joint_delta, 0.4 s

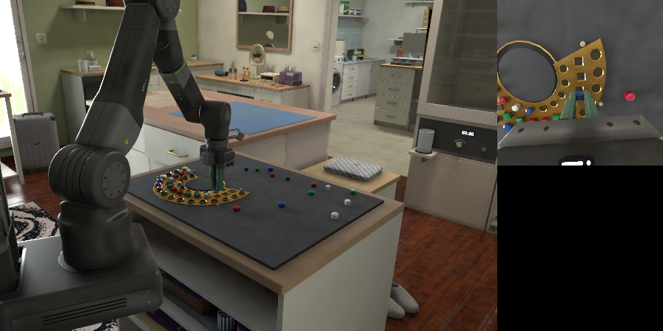R joints -45 43 97 0 41 22, 426 276 52, 0 0 -100, 39 -92 0, 14. Torso joints 504. Base. Camera 40 -846 533, 38 86 -33, 92 -39 2

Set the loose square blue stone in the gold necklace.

R499512497501491500486 B500500500
